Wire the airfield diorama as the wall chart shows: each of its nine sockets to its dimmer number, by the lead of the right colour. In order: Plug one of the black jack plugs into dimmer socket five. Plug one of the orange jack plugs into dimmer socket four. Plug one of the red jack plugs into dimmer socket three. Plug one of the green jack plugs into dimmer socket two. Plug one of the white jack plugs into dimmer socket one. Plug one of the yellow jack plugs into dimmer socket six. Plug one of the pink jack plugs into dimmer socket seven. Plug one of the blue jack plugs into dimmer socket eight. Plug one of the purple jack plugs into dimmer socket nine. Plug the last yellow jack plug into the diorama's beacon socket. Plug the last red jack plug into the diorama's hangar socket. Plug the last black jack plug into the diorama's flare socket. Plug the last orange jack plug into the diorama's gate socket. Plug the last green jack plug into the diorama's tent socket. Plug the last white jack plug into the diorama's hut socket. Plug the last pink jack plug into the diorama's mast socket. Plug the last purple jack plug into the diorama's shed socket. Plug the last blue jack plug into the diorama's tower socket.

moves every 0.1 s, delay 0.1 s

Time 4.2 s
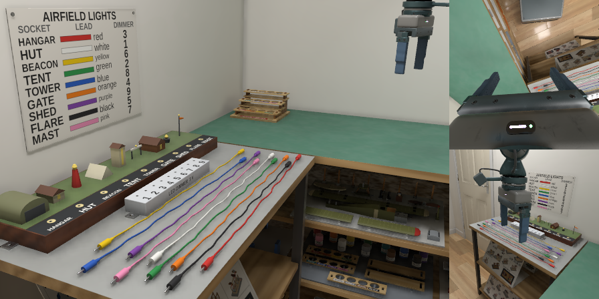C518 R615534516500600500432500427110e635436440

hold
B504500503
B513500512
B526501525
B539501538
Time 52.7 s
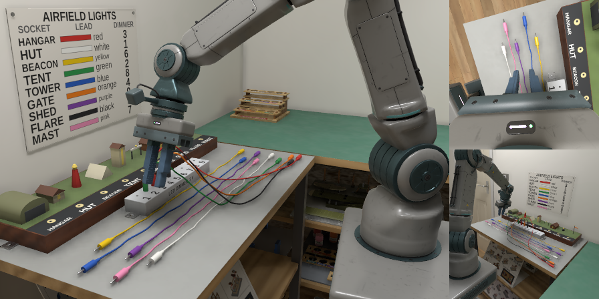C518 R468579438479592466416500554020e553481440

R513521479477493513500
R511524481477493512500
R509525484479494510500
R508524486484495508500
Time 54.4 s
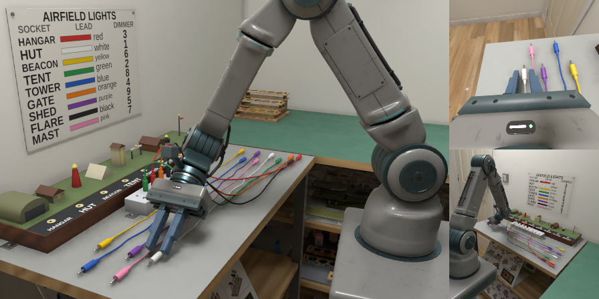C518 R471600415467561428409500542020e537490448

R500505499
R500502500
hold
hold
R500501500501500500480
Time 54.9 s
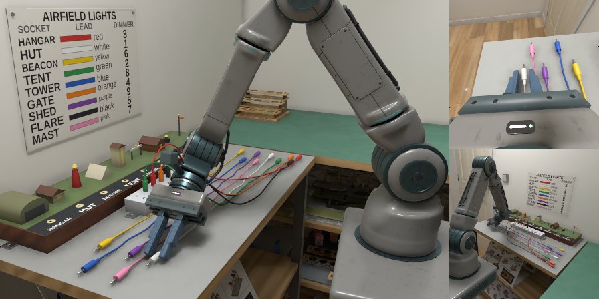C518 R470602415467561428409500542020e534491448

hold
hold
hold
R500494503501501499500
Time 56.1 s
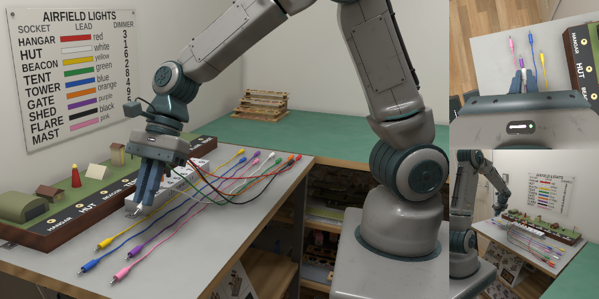C518 R462582430477590463415500553010e549483440

R475483528521507486500
R474483528521508485500
R474484526521508485500
R475485527520507484500
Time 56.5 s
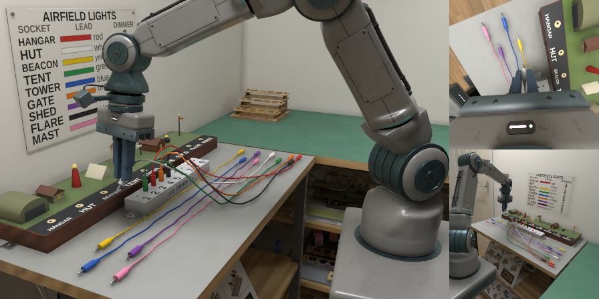C518 R451574442494600494422500562010e539489431

R477487530519506484500
R483490533518507483500
R492495535518507483500
R501501535517507482500
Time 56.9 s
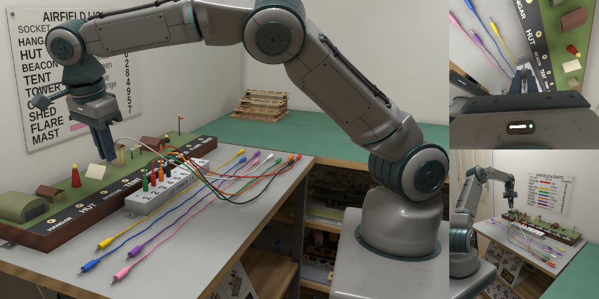C518 R443569455518596520428499570010e521504427

R509507533517507481500
R511518529515506483500
R509531520511504487500
R508537511506503492500
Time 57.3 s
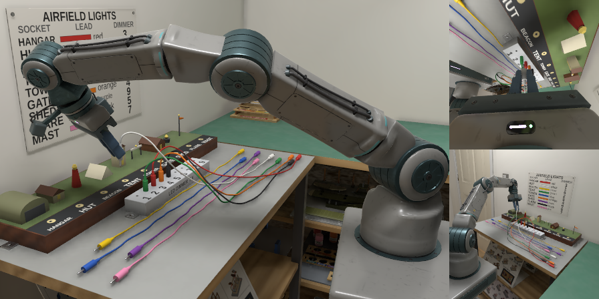C518 R445573467542582538435498576010e508521429

R510536502503501496500
R514527495
R517515492
R514506493
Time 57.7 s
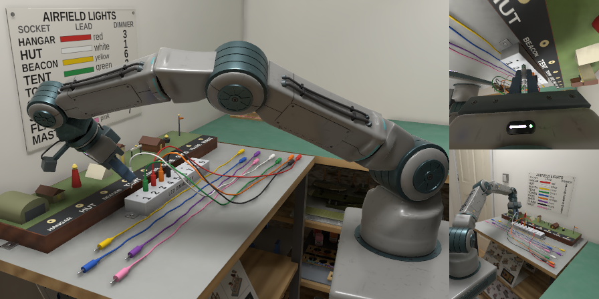C518 R450587468547578541436499577010e506525426

hold
hold
hold
hold
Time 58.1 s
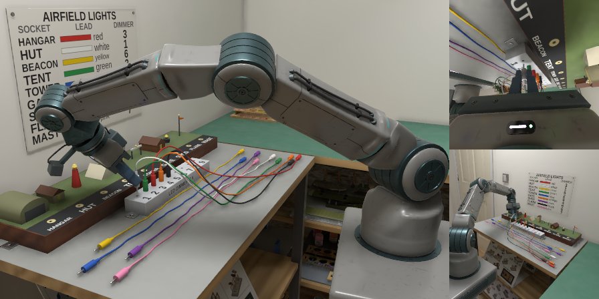C518 R453587466547578541436499577010e509522423

hold
hold
hold
hold
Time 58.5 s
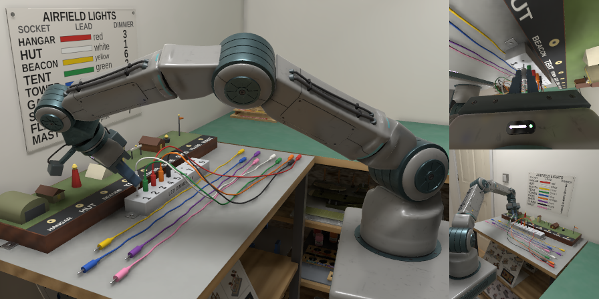C518 R453587466547578541436499577010e509522423

R500501500499501500500
R500504500
R500506500499500500500
R500506500
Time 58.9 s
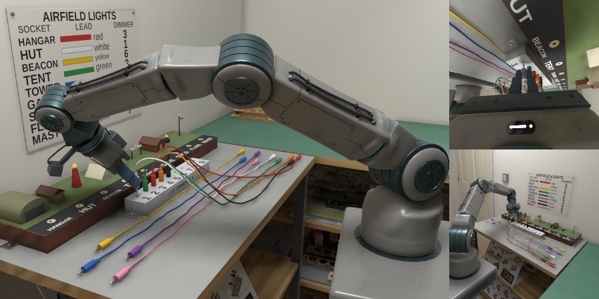C518 R453588466547579540436499577010e508522423

R500505500
R500506500
R500506500
R500507500
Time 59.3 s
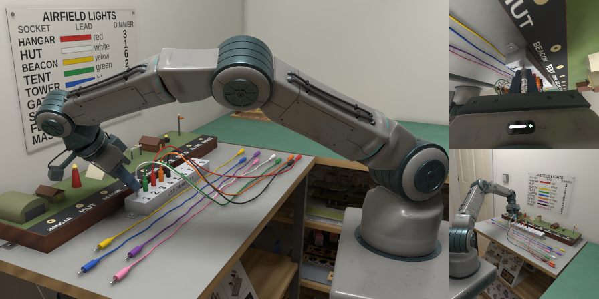C518 R453590466547579540436500577010e508523423

R500508500
R500508500
R500509500
R500511500
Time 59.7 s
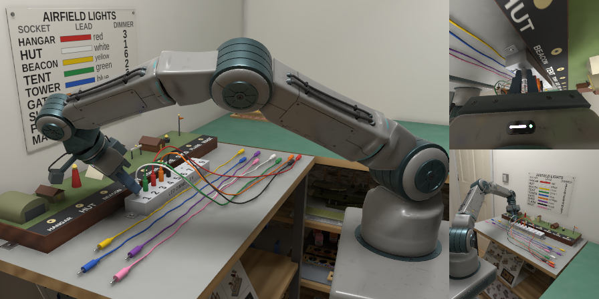C518 R453592466547578540436499577010e508524423

R500512500
R500511500
R500513500
R500500500499500500500
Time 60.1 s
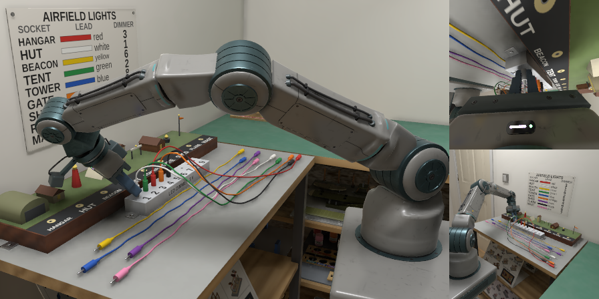C518 R453593466548578541436499577011e507525423

hold
R500499500
hold
hold
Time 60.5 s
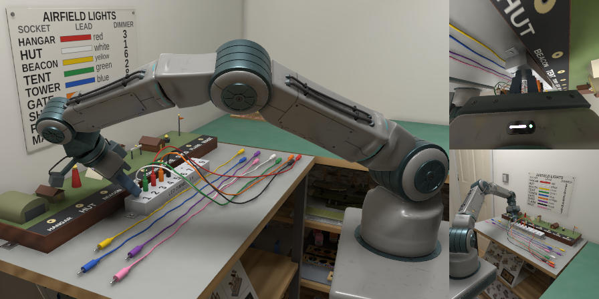C518 R453593466548579540436500577010e507524423

hold
R500499500500500501510
hold
hold
hold
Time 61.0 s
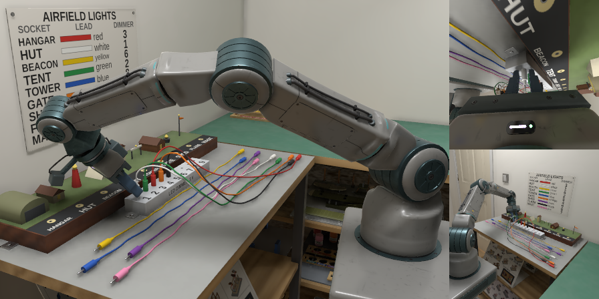C518 R453593466547579540436499577020e508524423

R499494499
R495479496
R493465497
R497456504
R505457514497495497500
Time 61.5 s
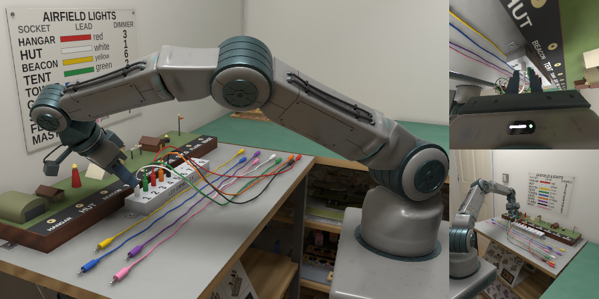C518 R451585465547579540436499577020e508523424

R513466522492483491500
R519477527487473486500
R522484529486469484500
R524487531486468483500
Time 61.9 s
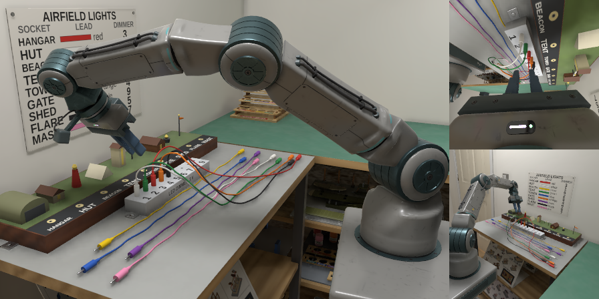C518 R455571473547578542422514561020e513514428

R524490531486468483500
R524492533486469482500
R524494534486469482500
R524497533486469481500
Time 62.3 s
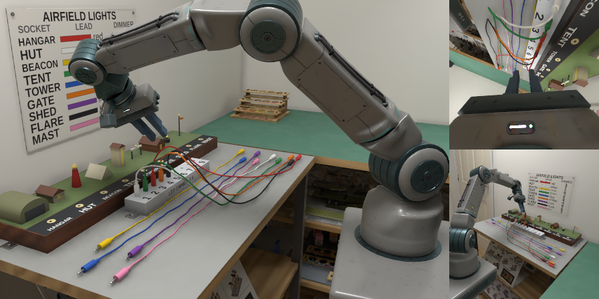C518 R465566486545576547411544515020e521503434

R524498533486469481500
R524500534487469480500
R524500534487470480500
R524500534487470479500
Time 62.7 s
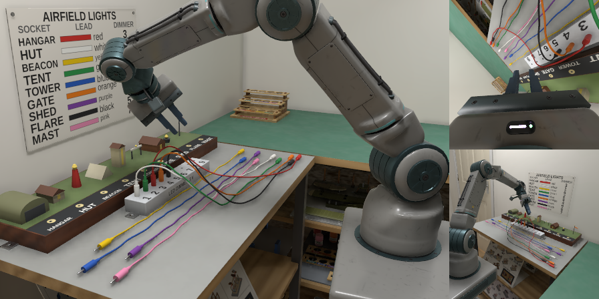C518 R475566501544573553431565467020e528496440

R524500535488470479500
R523500535488470478500
R523500535488471478500
R522501535488472477500
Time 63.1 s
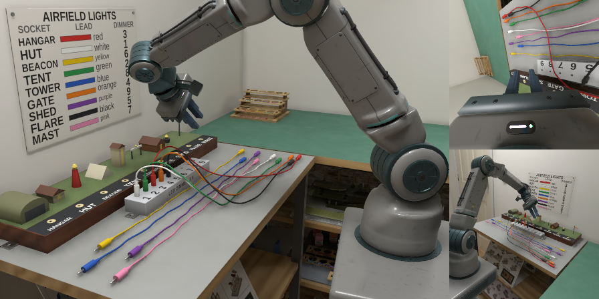C518 R485566515542570558475570434020e534491447

R522502535488472477500
R521506534488471477500
R521510533489472476500
R520515531489472475500
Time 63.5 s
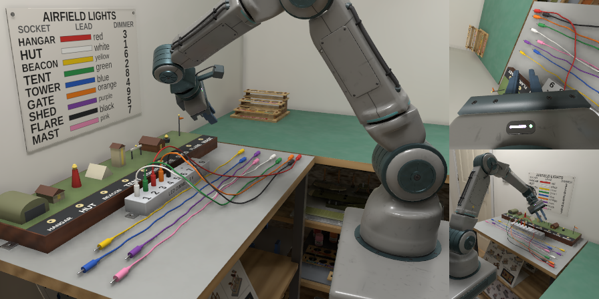C518 R494567530539567563527557423020e539488453

R517521529489472475500
R515525526489473475500
R514528524490473475500
R513530522491477478500
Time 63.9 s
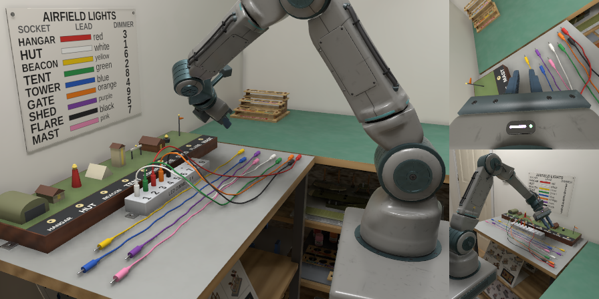C518 R502575542537563568572527436020e539489459

R514532522494484484500
R513531520497491491500
R512528518499496496500
R509519513
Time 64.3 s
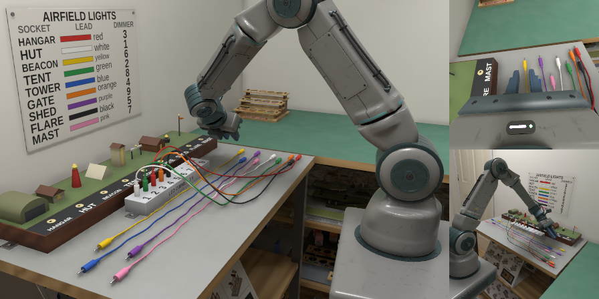C518 R507588552535561571589501455020e535494465

R504510506
R501502501500500501500
hold
hold
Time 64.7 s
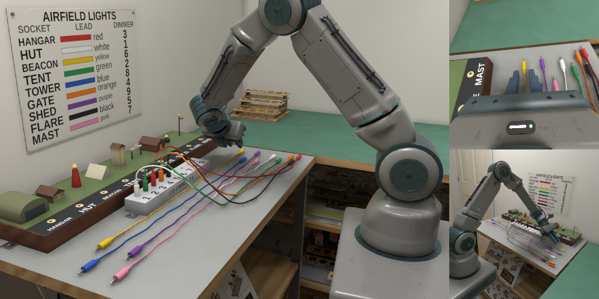C518 R510594555535561572590500456020e532496467

hold
R504504509
R508508518500501500500
R509513520
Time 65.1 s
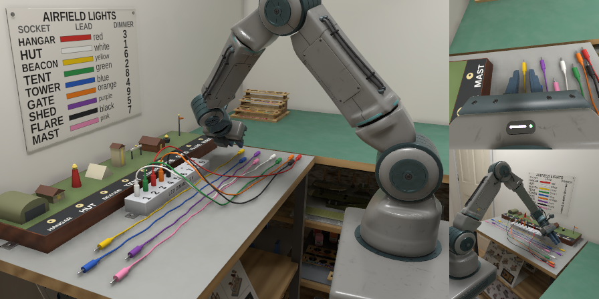C518 R511594557535561571590500456020e532497468

R507514516499501500500
R505513511
R504512508
R502509503
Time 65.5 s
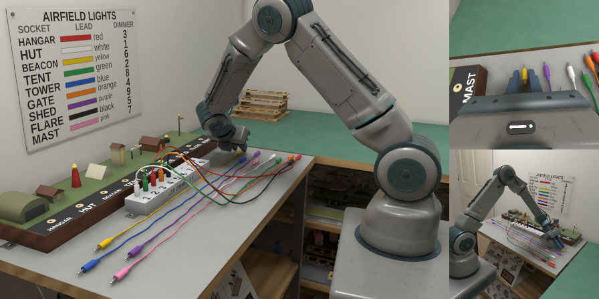C518 R514600564536561570589500455020e530501473

R500506501
hold
hold
R500502500500500500480
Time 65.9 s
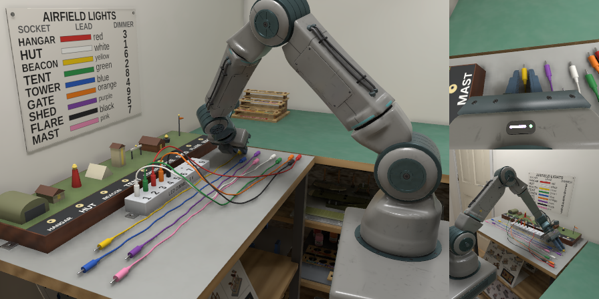C518 R514602564536561571589500455020e528502474

hold
hold
hold
R498494497498499501500
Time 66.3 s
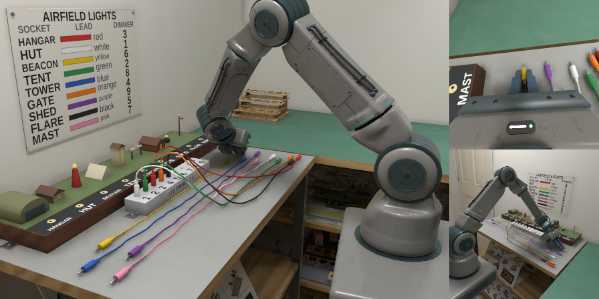C518 R514602564536561571589500455010e528502474

R495480491496498502500
R489467484491497504500
R483463477484495507500
R476468473479494509500
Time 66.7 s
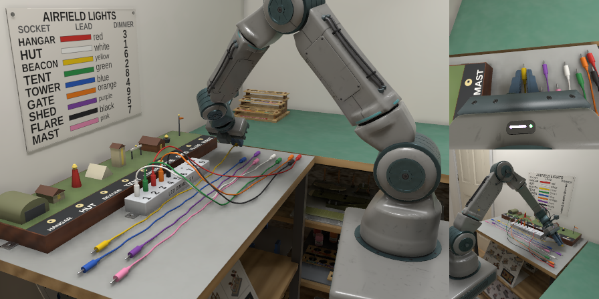C518 R511593560531569566591500458010e535496472

R473474470477493510500
R469479469476493510500
R468481469476493509500
R468482470475493508500
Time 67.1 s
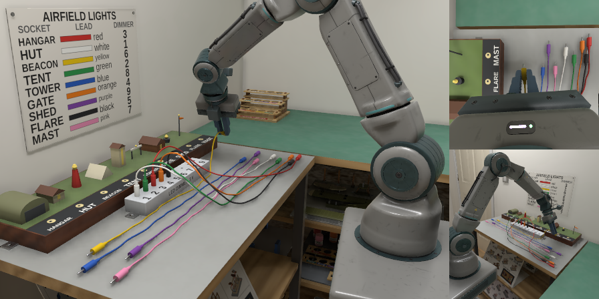C518 R499582547515589542594500467010e549488473

R468483470475492507500
R469483470475492507500
R468483470475493507500
R468484470474493506500
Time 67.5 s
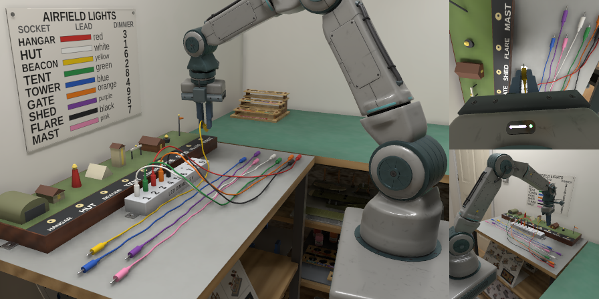C518 R487575535502599510597500477010e552488478

R468486470474493505500
R470489469475493504500
R472492467475492503500
R475498465474492503500
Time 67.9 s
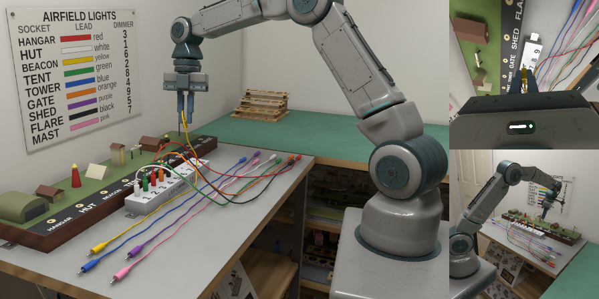C518 R474569522497597475599500488011e548495487

R477505464474493502500
R482517468477494501500
R487530476483496501500
R495537485489497501500
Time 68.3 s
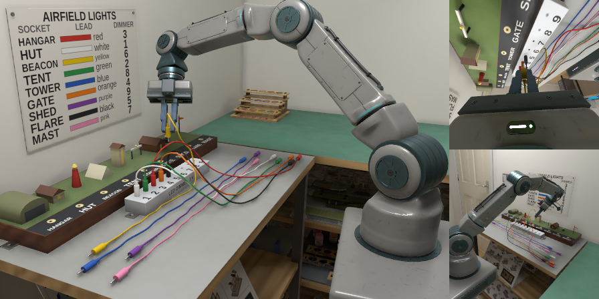C518 R465573508499583444600500498011e540506496

R505536491
R512528493499500500500
R517516493
R514506494
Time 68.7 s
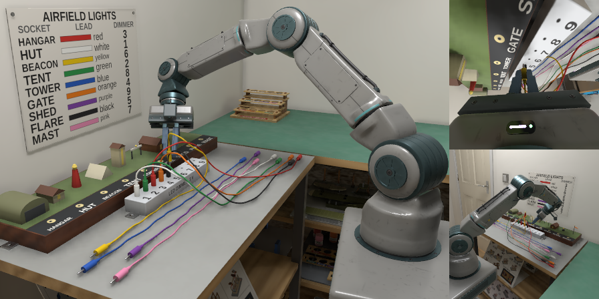C518 R467587504499578438600500499011e539511500

R507501497
hold
hold
hold
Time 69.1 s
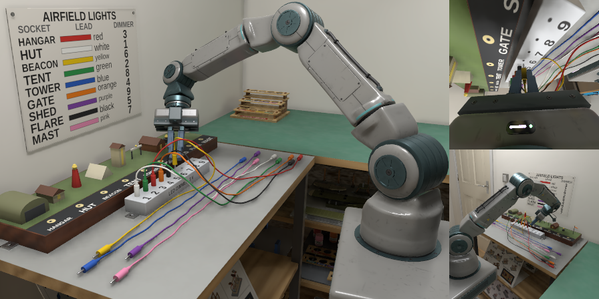C518 R470588503499579438600500499011e542508500

hold
hold
hold
hold
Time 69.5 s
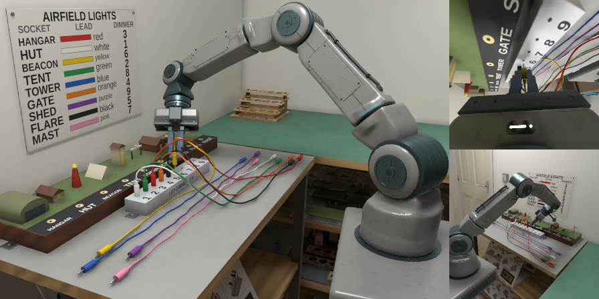C518 R470588503499579438600500499011e542508500

hold
hold
hold
R500501500
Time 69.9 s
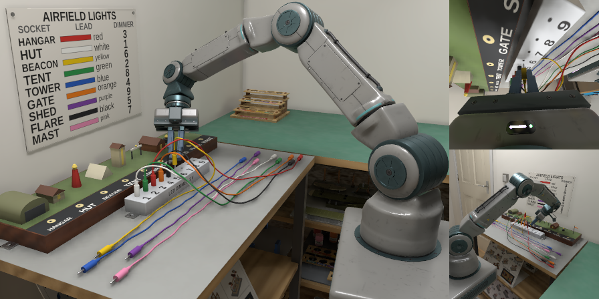C518 R470588503499579438600500499011e542508500

R500504501
R500506501
R500506501
R501506500
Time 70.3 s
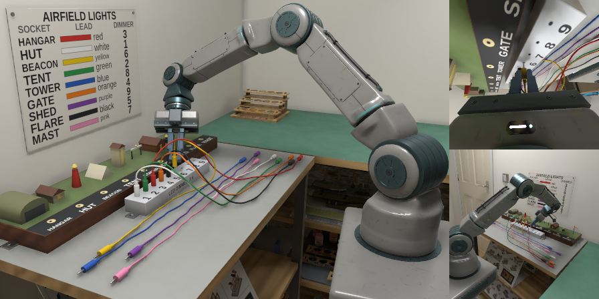C518 R470589503499579438600500499011e541509500

R501506500
R500506500
R500507500
R500508500
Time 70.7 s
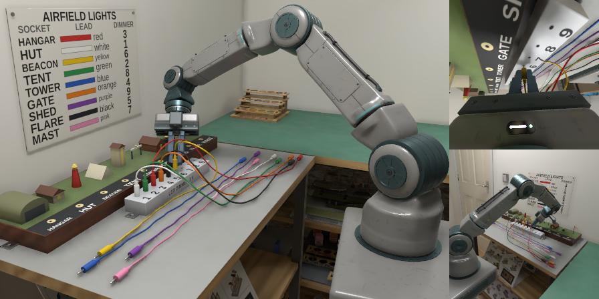C518 R470591503499578438600500499011e541510501

R500508500
R500509500
R500511500
R500511500
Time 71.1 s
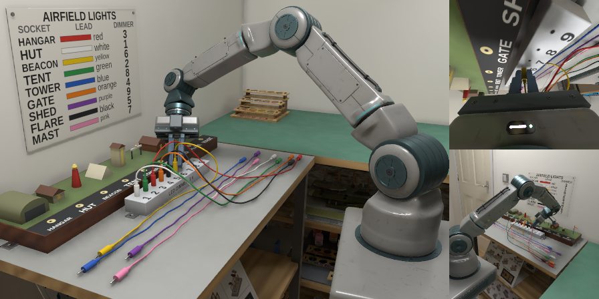C518 R470593503499578438600501499011e541511501

R500511500
R499501500500500500500
R499501500501500499500
hold
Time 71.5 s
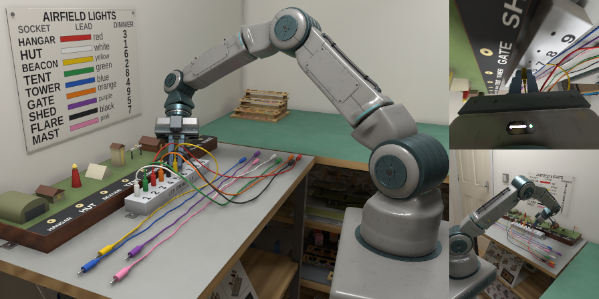C518 R470593503499578437600500499011e541511502

hold
hold
hold
R500501501500500501510
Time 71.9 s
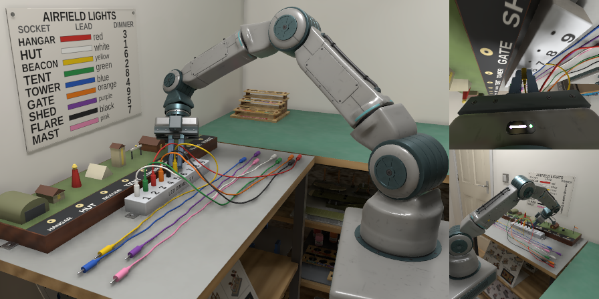C518 R470593503500578438600500500011e540511501

R500501500501500500500
hold
hold
hold
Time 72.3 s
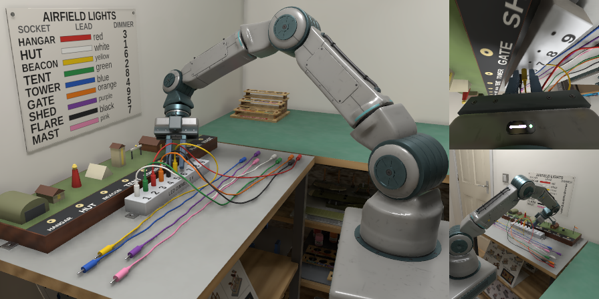C518 R470593503500579438600500500021e540511501

R500490505
R501475510
R503465515506502500500
R506464517515504500500
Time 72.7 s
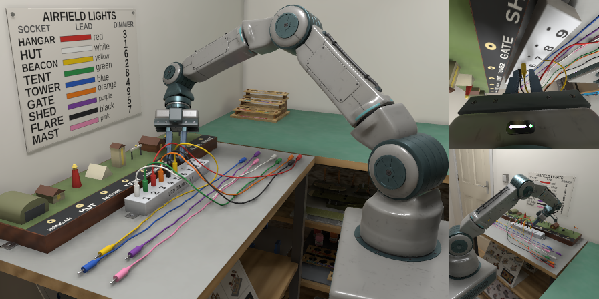C518 R470587506500579439600500499021e541510501

R512469517521506499500
R520476518524507498500
R527486519526508497500
R531493517526508497500
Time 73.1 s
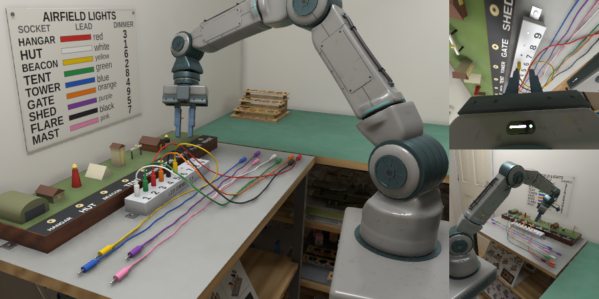C518 R477575514497594466599500490021e548497490

R533499516526507496500
R534502517526507495500
R534505516526508494500
R534506516525508493500
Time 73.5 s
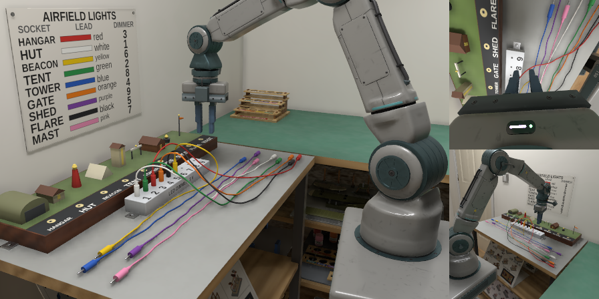C518 R491575521501600503598500479021e557485475

R533508515525508493500
R532511515525508492500
R531515514525508491500
R529518513525508490500
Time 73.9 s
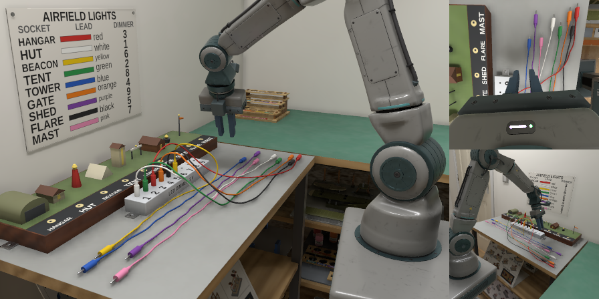C518 R504579527513592537594500467021e561481465

R526521511524507490500
R523524510524507489500
R520526509521507490500
R517526508517506492500
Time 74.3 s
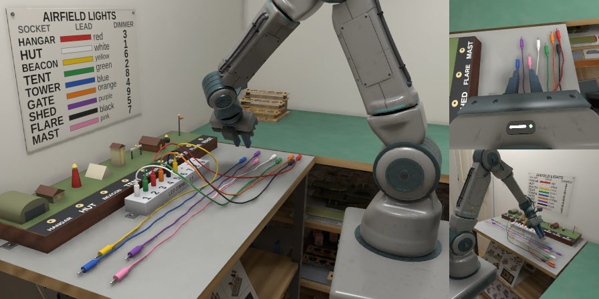C518 R515588532530572563590500457021e553483462

R513519505511504494500
R506509502505501497500
hold
hold
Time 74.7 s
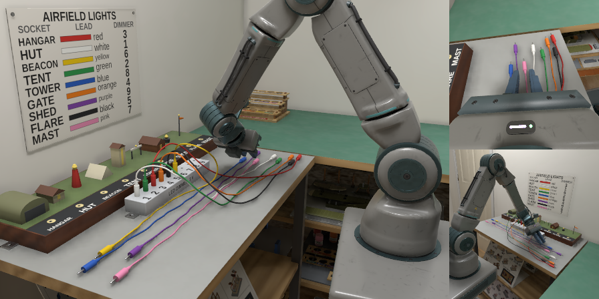C518 R519594533537561570589500454021e543488464

hold
R504504509
R509508517499500500500
R510512519499499500500
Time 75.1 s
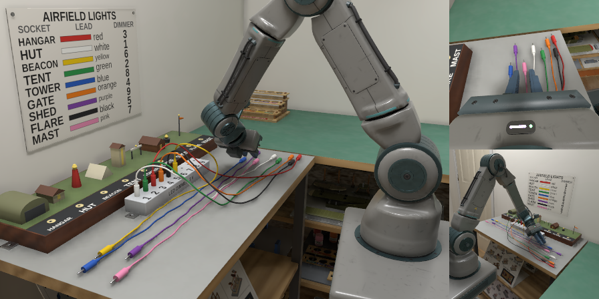C518 R520595536537561570589500453021e542489464

R508513515
R506513511
R504512507
R502509503
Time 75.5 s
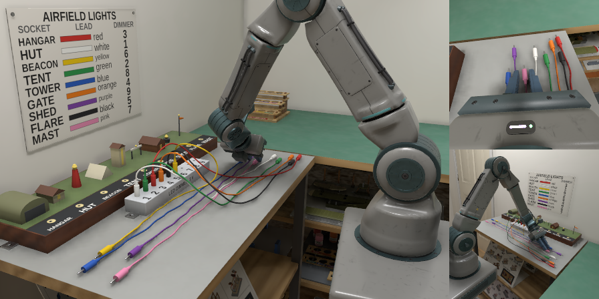C518 R523600542536561570589500454021e540491468

R501506501
hold
hold
R500503501499500500479
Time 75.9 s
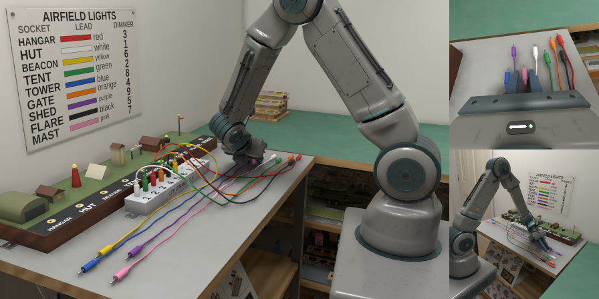C518 R524602542536561571589500454020e539492469

hold
hold
hold
R501500499499500500500
